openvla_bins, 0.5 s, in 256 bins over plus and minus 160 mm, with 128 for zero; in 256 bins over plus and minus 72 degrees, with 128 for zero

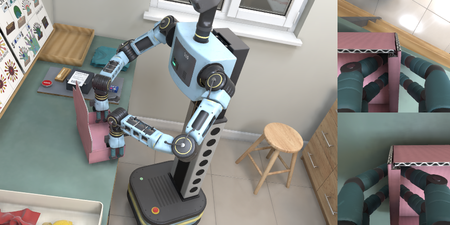R -339 30 1626, -18 75 64, 40 65 -65, 4, tips 19 -9 131, 19 11 131, -19 11 131, -19 -9 131. L -243 187 1470, -17 75 64, 40 65 -65, 4, tips 18 10 130, 19 -10 130, -19 -10 130, -19 10 130. Base. Camera 1960, 18 -75 -64

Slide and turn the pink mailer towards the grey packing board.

129 129 127 128 128 128 0 128 128 128 128 128 128 128 128 128 128 128 128 129 129 127 128 128 128 0 128 128 128 128 128 128 128 128 128 128 128 128 131 103 133
